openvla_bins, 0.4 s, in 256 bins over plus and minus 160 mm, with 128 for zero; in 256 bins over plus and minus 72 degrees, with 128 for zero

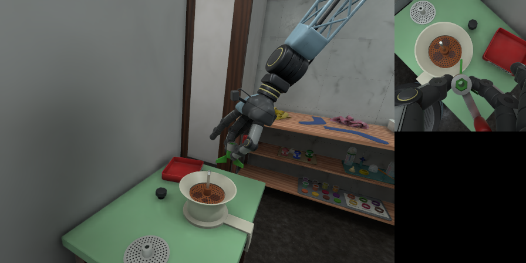R 105 55 605, -49 85 18, -25 -34 91, 19, tips 0 -22 175, 30 94 176, 0 20 177, -30 95 176. Base. Camera 1216, 6 -94 -33

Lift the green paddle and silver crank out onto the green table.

147 176 168 128 143 131 7 128 128 128 128 128 128 128 128 128 128 128 128 128 128 128
